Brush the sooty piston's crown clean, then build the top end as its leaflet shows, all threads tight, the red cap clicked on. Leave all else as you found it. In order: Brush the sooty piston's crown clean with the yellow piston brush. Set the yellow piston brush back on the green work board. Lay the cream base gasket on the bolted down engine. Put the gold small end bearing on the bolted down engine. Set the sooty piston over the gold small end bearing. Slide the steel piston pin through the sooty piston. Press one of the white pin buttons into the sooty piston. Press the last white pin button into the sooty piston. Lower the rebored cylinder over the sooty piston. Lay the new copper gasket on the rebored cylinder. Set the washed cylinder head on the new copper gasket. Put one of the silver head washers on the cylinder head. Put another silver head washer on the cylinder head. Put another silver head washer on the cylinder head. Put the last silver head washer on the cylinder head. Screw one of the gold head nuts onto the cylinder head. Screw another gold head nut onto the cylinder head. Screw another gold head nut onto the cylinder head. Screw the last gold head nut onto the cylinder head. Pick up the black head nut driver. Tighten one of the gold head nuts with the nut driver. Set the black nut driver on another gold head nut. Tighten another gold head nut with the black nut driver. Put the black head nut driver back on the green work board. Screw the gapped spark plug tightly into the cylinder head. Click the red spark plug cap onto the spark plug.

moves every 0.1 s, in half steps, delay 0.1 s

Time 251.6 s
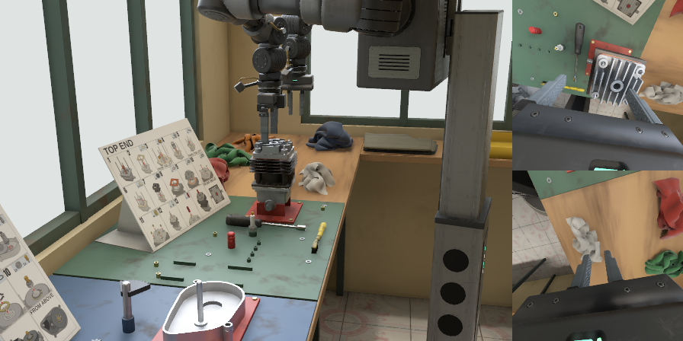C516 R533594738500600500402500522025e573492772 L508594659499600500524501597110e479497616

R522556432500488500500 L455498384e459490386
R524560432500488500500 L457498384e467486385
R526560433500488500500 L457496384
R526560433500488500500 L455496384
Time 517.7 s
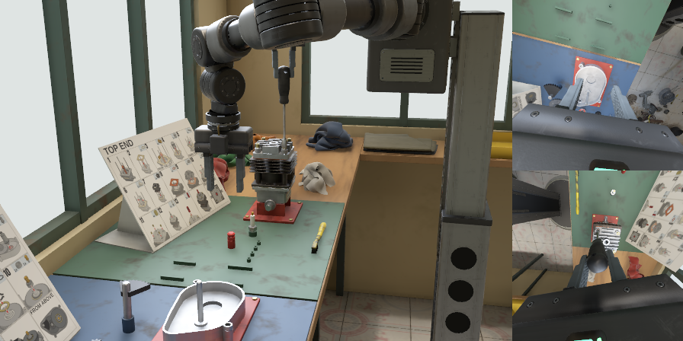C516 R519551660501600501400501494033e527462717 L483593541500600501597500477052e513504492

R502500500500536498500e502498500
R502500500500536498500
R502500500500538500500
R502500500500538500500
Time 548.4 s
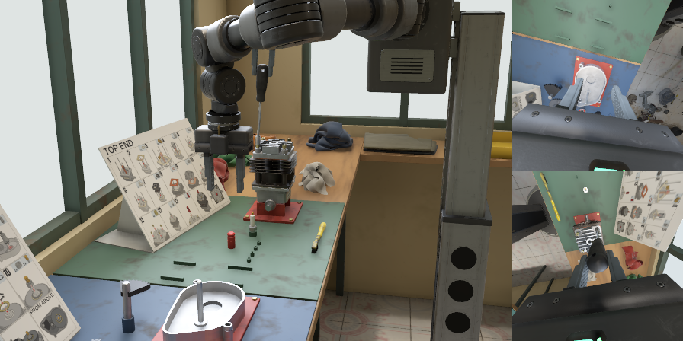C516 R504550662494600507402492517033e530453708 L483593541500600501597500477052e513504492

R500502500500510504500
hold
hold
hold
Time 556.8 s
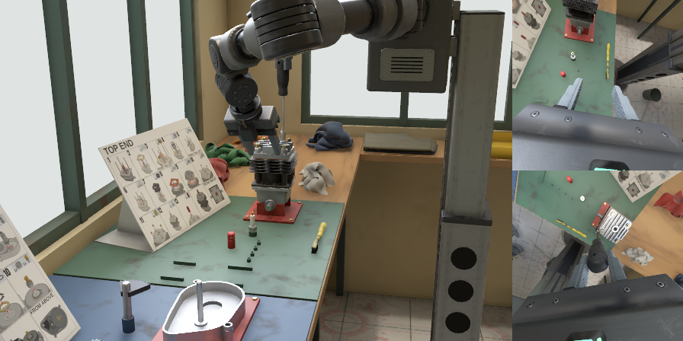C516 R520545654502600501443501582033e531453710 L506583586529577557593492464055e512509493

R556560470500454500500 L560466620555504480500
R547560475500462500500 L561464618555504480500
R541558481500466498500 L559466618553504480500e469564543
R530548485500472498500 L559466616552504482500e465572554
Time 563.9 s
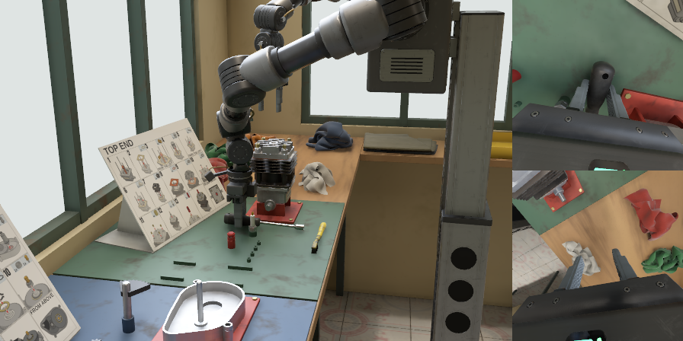C516 R510588731500600500411500546053e550486764 L487653643500600500523500597032e491545595

R500500504e505510507
Re504504504
hold
hold
L500500500500500500516
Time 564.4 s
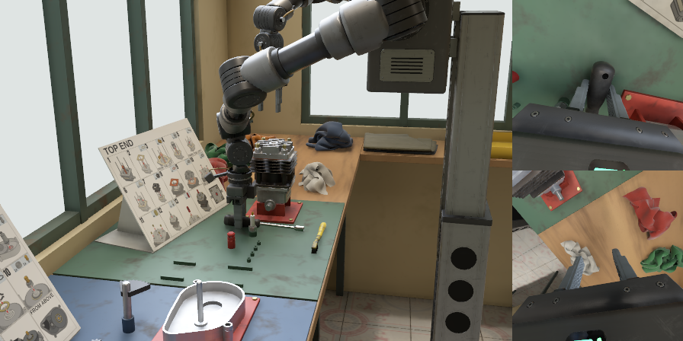C516 R510588732500600500411500546053e551488765 L487653643500600500523500597032e492545596

hold
hold
hold
hold
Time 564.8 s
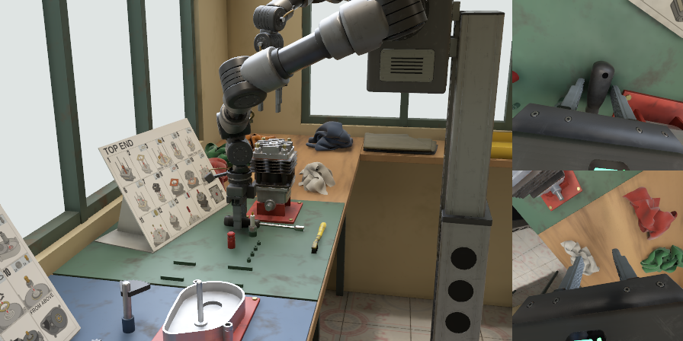C516 R510588732500600500411500546053e551488765 L487653643500600500523500597048e492545596

hold
hold
hold
L500500498
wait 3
L500488500
L500476500
L500452500
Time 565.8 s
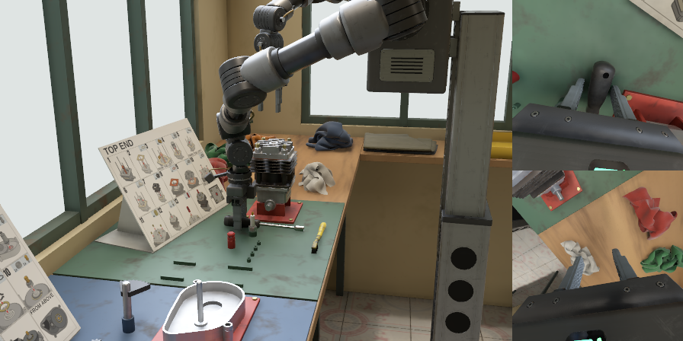C516 R510588732500600500411500546053e551488765 L487653643500600500523500597048e492545596

L500436500
L500414500e470438484
L500400500
L502386500
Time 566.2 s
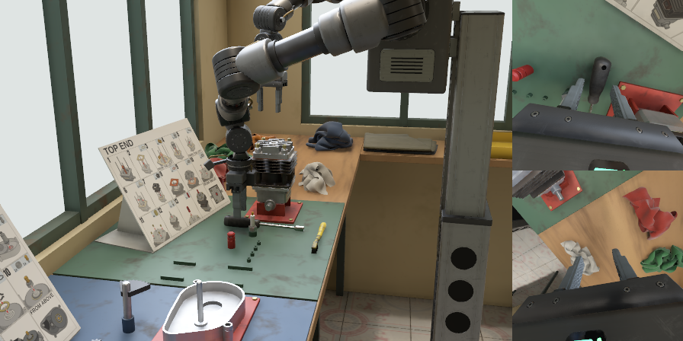C516 R510588732500600500411500546053e551488765 L487642643499600500523500597048e487538593

L500378498
L500374500
L500374498e481406490
L502374500e486394496
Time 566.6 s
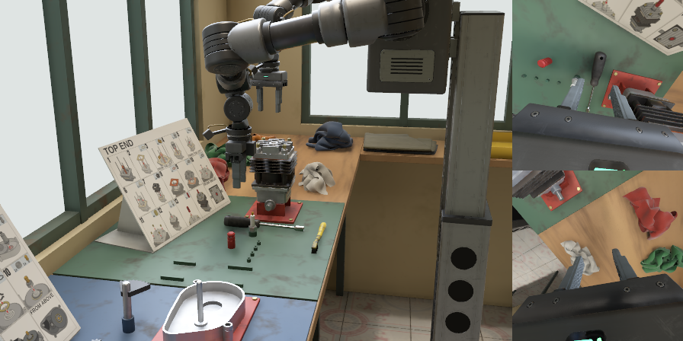C516 R510588732500600500411500546053e551488765 L487620643499600500523500597048e482523589

L500378500e492390497
L500390500e500390502
L500408498e502408498
L500436498e504436498
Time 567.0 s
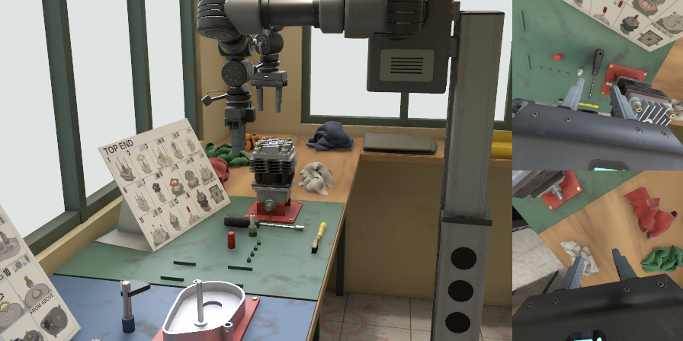C516 R510588732500600500411500546053e551488765 L487597643499600500523500597048e480503588

L500458500
L500482500
L500492500
hold
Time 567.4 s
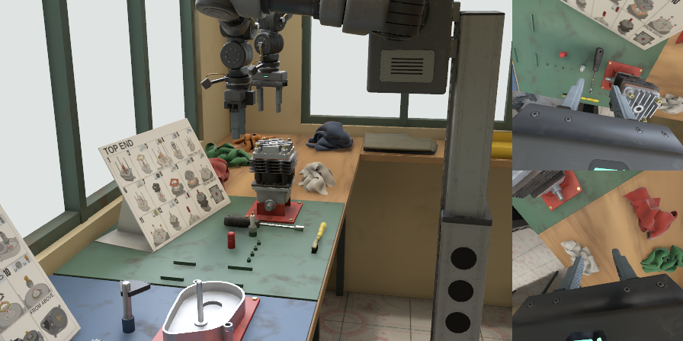C516 R510588732500600500411500546053e551488765 L487588643500600500523500597048e481494588

hold
hold
B500500495
B500500481
R502500500 B500500462
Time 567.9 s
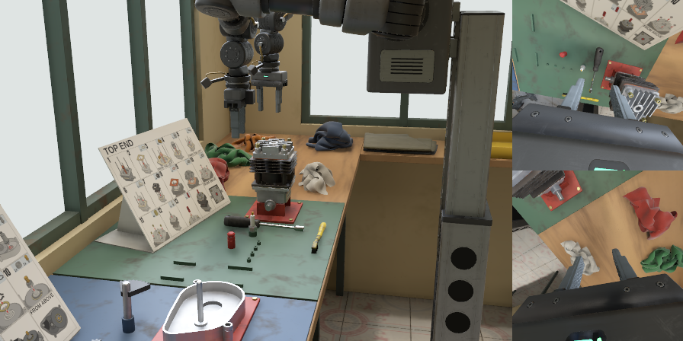C516 R510588732500600500411500546053e551488765 L487588643500600500523500597048e481494588

L504500504 B500500449
R505502507 B500500448
B500500459
B500500478
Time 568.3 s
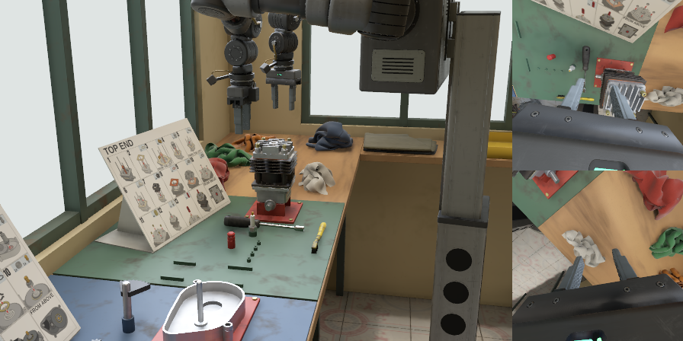C516 R527588745500600500418500558053e573488772 L492588660500600500537500593048e477494608

R495496491500500500500
L493500489
R495498493
L500500500
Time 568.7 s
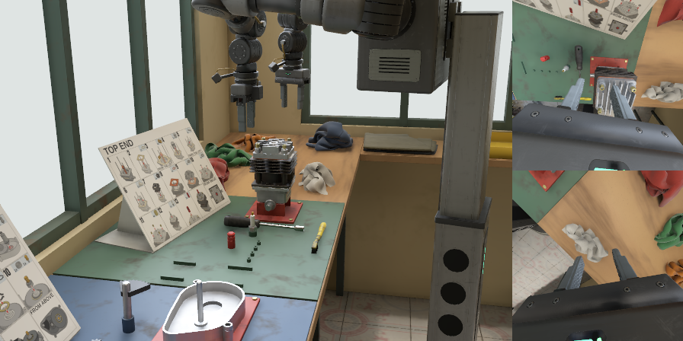C516 R529588745500600500420500560053e575488772 L492588662500600500539500592048e477494609

hold
hold
hold
hold
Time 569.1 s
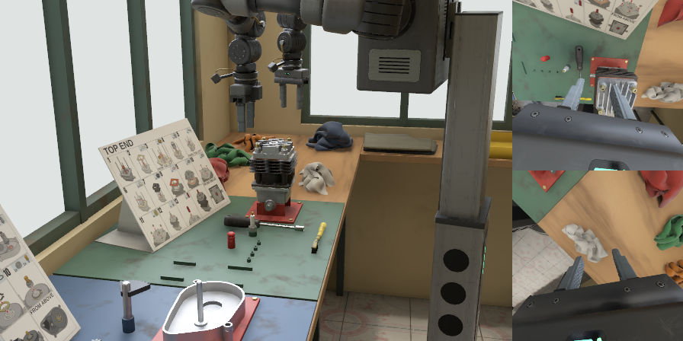C516 R529588746500600500420500560053e575488772 L492588663500600500539500592048e477494609

L499506490500494500484
L502512484500486500500
L505524472500474500500
L505536460500462500500
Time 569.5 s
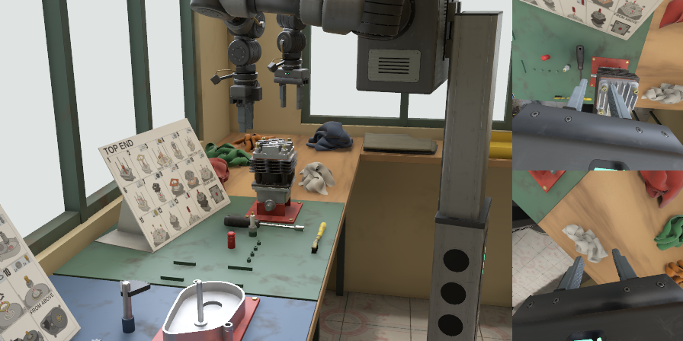C516 R529588746500600500420500560053e575488772 L492589661500600500535500594033e476495608

L507554440500446500500
L505566426500436500500
L505582420500430500500
L507590426500434500500
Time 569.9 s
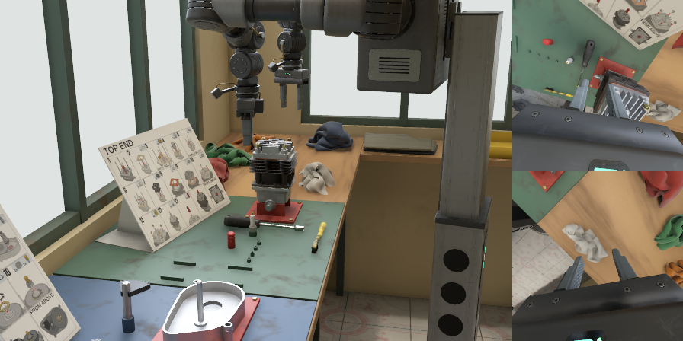C516 R529588746500600500420500560053e575488773 L493598651500600500504500600032e473503601

L508596432500436500500
L508598434500440500500e496578445
L507598436500442500500e500574446
L505594438502444500500e506574446
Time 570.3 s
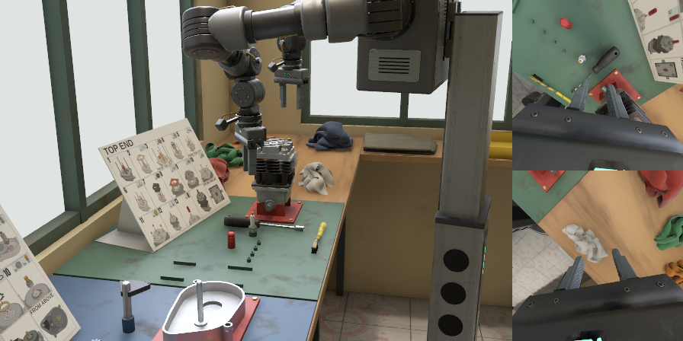C516 R529588746500600500420500560053e575488773 L495615638500600500462500593032e471518590

L505582444502450500500e508566449
L503566456500460500500
L503546474500476500500
L501532488
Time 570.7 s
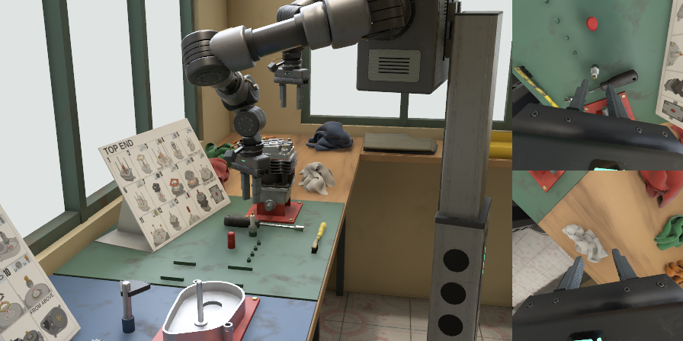C516 R529588746500600500420500560053e575488773 L496632627500600500433500574032e473532580

L500516498
hold
hold
hold
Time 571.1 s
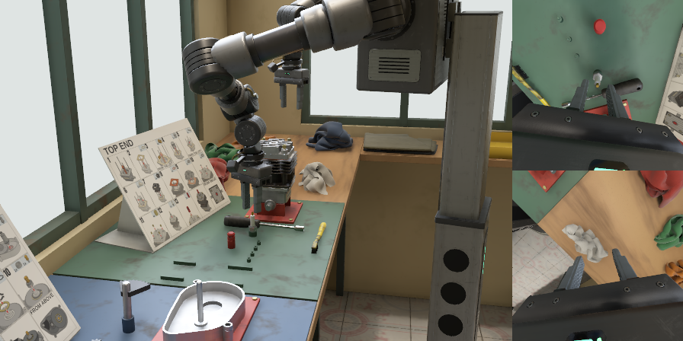C516 R529588746500600500420500560053e575488773 L496636626500600500431500572032e473534579

L502502502500496500500
L504508502500492500500
L504518502500490500500
L502530502
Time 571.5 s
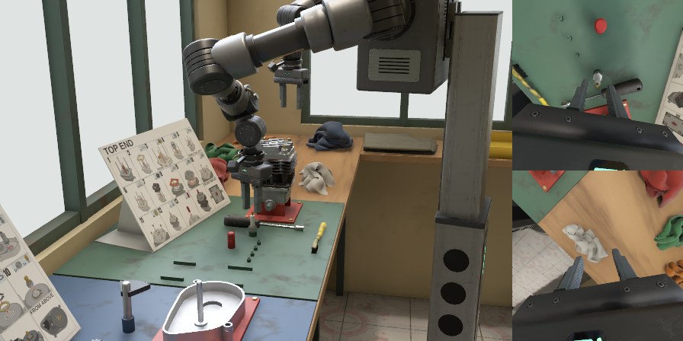C516 R529588746500600500420500560053e575488772 L496636626500600500429500570032e474535580

L502536502
L502540500
L500538500
L500538498
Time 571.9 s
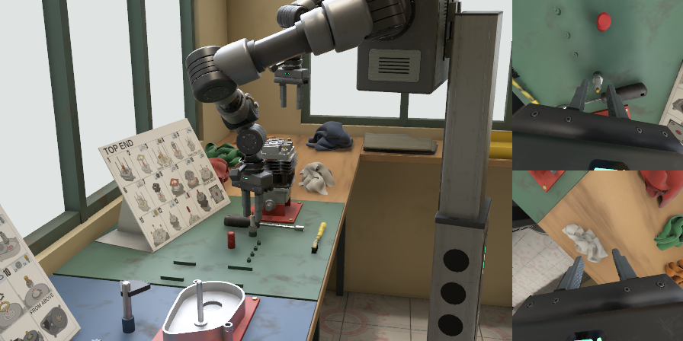C516 R529588746500600500420500560053e575488772 L496642627500600500428500569032e475539580

L500530500
L500522498
L500512500
hold
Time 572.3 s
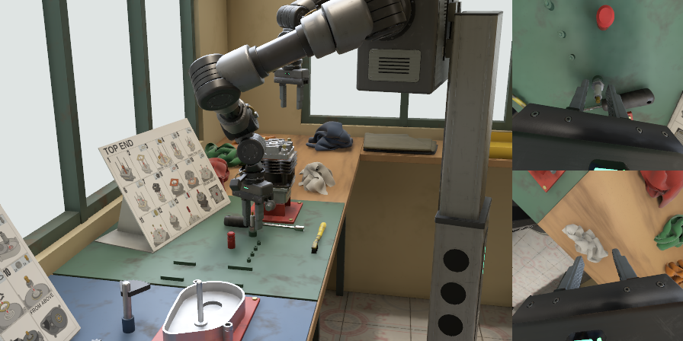C516 R529588746500600500420500560053e575488773 L496648627500600500428500569032e477543580

L500500500
L500500500500500500485
hold
hold
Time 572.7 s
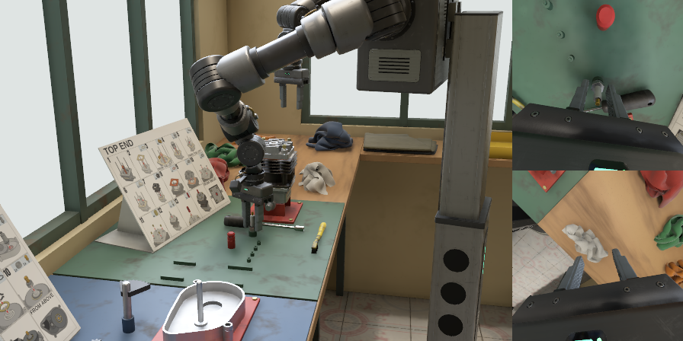C516 R529588746500600500420500560053e575488773 L496649627500600500428500569020e477544580

hold
L500498500500500500496
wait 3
L500490500
L500480500
L500464500e488472499
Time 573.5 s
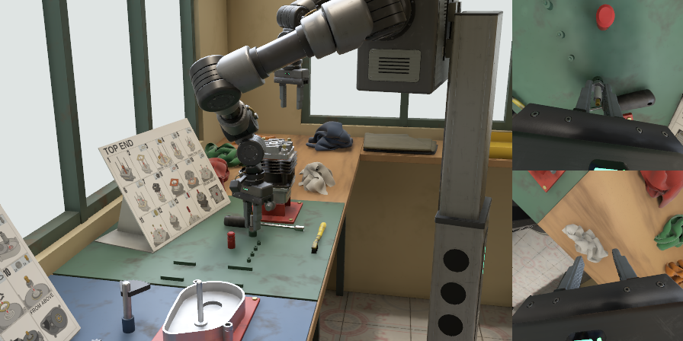C516 R529588746500600500420500560053e575488772 L496648627500600500428500569020e476543580

L500454500500498500500e486466500
L503438508500494500500e485458506
L508426519500486500500e486456514
L516408538500476500500e488450533
